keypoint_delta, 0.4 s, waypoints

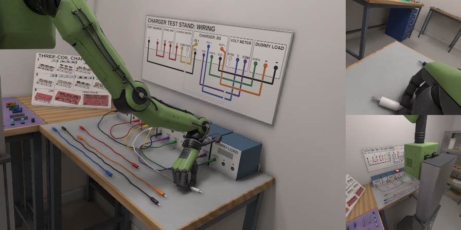R 110 541 879, 17 97 -17, -61 -3 -79, 0, tips 18 37 105, 20 52 107, 7 43 71, -10 40 63. Base. Camera 536, 3 31 95, 99 -11 0

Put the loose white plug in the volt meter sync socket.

R513467506478502485476499487t500503499i499497498m500500495r500500496 B500500500
